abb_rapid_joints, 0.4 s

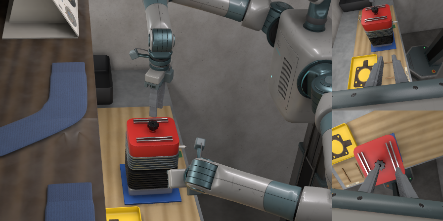R joints 102 21 -98 109 -81 83 116, 530 -26 326, 1 0 -100, -48 -88 0, 46. L joints 77 77 -79 109 -53 68 -68, 502 324 326, 0 -71 -71, -100 0 0, 24. Torso joints 887. Base. Camera 796 1455 1394, -16 -80 -58, -99 15 6
T_ROB_R: MoveAbsJ [101.8,20.9,-97.8,109.4,-81.4,82.9,116.2], vmax, fine, tool0;
T_ROB_R: g_MoveTo 45.6;
T_ROB_L: MoveAbsJ [76.8,77.4,-79.1,109.1,-52.8,67.6,-67.6], vmax, fine, tool0;
T_ROB_L: g_MoveTo 24.3;
Set_torso [887.3];
Set_base [0.0,0.0,0.0];

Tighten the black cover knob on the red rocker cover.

T_ROB_R: MoveAbsJ [104.8,37.5,-97.8,124.6,-80.2,84.4,114.8], vmax, fine, tool0;
T_ROB_L: MoveAbsJ [76.7,77.4,-79.2,109.0,-52.8,67.6,-67.7], vmax, fine, tool0;
Set_base [0.0,-0.1,0.0];
